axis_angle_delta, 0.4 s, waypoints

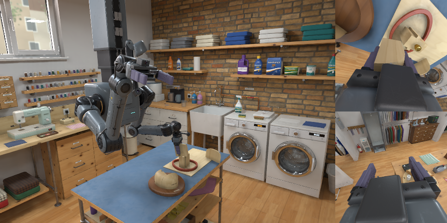R 684 -377 836, 95 -24 -21, -22 -97 10, 94. L 199 425 191, 8 12 -99, -33 94 9, 60. Base. Camera 1154 -928 903, -60 76 -23, 79 61 -3

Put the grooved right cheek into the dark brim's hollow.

right position: 0.0 0.0 0.0; rotation: 0.90 -0.30 0.32 0.1
left position: 2.1 -9.5 -0.5; rotation: -0.12 0.18 -0.98 27.7; gripper: 5.0
base: 0.0 0.0 0.0
